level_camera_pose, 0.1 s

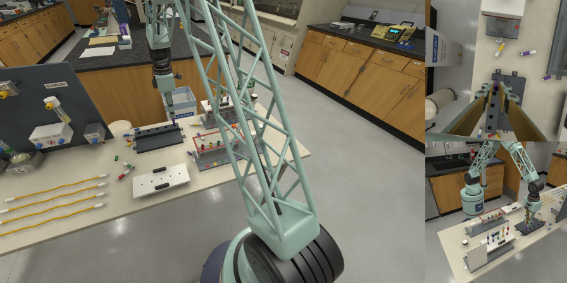R -236 549 774, 0 100 1, 33 1 -94, 16. Base. Camera 682, 0 71 70, 100 0 0
R441637444500600501533501406016 B500500500

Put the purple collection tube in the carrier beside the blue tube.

R446625441500600500533500406005
